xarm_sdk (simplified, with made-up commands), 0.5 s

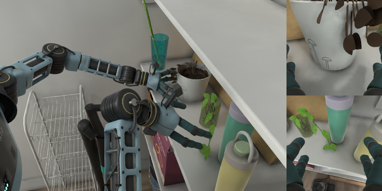R 580 22 211, 81 17 -56, 21 -98 0, 101, tips 19 -59 131, 19 59 132, -19 59 132, -19 -58 132. L 690 417 48, 94 -31 -17, -31 -95 0, 112, tips 19 81 122, 19 -80 122, -19 -80 122, -19 80 122. Camera 364 -421 675, 16 78 -61, 98 -20 0
right.set_servo_cartesian([579.8, 22.5, 211.4, -179.9, -56.1, 11.8])
right.set_gripper_position(768)
right.move_thumb(18.7, -58.5, 131.0)
right.move_index(18.6, 58.6, 131.5)
right.move_middle(-18.6, 58.8, 131.6)
right.move_ring(-18.6, -58.1, 131.5)
left.set_servo_cartesian([689.7, 417.4, 48.0, -179.8, -80.1, -18.4])
left.set_gripper_position(850)
left.move_thumb(18.5, 80.9, 122.2)
left.move_index(18.6, -80.5, 121.8)
left.move_middle(-18.6, -80.2, 122.4)
left.move_ring(-18.6, 80.1, 122.0)

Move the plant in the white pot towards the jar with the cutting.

right.set_servo_cartesian([579.7, 22.4, 211.6, -179.9, -56.1, 11.8])
right.move_thumb(18.7, -59.0, 131.0)
right.move_middle(-18.6, 58.7, 131.6)
right.move_ring(-18.6, -58.2, 131.5)
left.set_servo_cartesian([599.3, 446.7, 73.3, -180.2, -80.1, -18.3])
left.move_thumb(18.6, 81.1, 121.6)
left.move_index(18.6, -80.3, 121.9)
left.move_middle(-18.6, -80.6, 122.1)
left.move_ring(-18.6, 80.3, 122.5)
